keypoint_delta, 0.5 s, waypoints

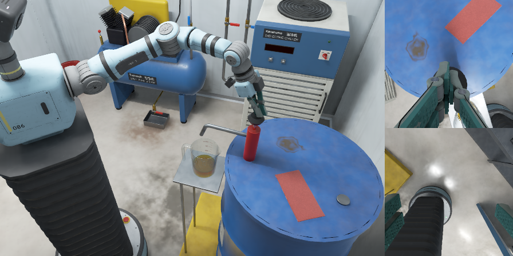R -490 817 196, 0 100 0, -89 0 -46, 120. L 219 695 782, 40 91 -13, -54 12 -84, 0. Camera 1943, -1 70 71, 100 1 0

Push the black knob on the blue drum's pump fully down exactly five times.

R500500500 L491416501480506468522496535
